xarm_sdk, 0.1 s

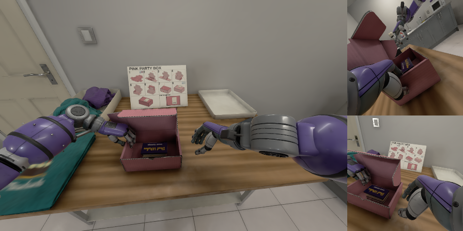R 443 -127 139, 8 46 -89, 100 -6 6, 29, tips 15 25 125, 21 69 125, 4 69 125, -12 70 122. L 555 143 51, -1 -28 -96, 7 96 -28, 3, tips 14 -40 123, 21 -58 126, 4 -58 127, -13 -59 122. Base. Camera 190 -12 462, 80 -11 -59, -13 -99 0
right.set_servo_cartesian([442.6, -126.5, 139.5, 176.2, -27.4, 88.1])
right.set_gripper_position(260)
right.move_thumb(15.1, 24.8, 124.5)
right.move_index(21.0, 68.8, 125.4)
right.move_middle(3.6, 69.4, 124.8)
right.move_ring(-12.2, 70.2, 121.7)
left.set_servo_cartesian([554.9, 143.4, 50.7, -163.7, 0.5, 176.0])
left.set_gripper_position(23)
left.move_thumb(14.0, -40.1, 122.6)
left.move_index(20.8, -57.6, 125.5)
left.move_middle(4.2, -57.7, 126.5)
left.move_ring(-13.1, -59.1, 122.2)
base.move(0.0, 0.0, 0.0)

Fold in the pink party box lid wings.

right.set_servo_cartesian([441.9, -100.7, 134.4, 177.7, -18.0, 87.5])
right.set_gripper_position(263)
right.move_thumb(14.6, 24.7, 124.4)
right.move_index(21.0, 69.0, 125.5)
right.move_middle(3.5, 69.6, 124.9)
left.set_servo_cartesian([554.7, 144.1, 39.7, -164.1, -0.1, 176.2])
left.set_gripper_position(0)
left.move_thumb(21.3, -78.9, 99.6)
left.move_index(19.3, -31.4, 112.5)
left.move_middle(4.9, -41.6, 118.4)
left.move_ring(-11.6, -50.2, 118.8)
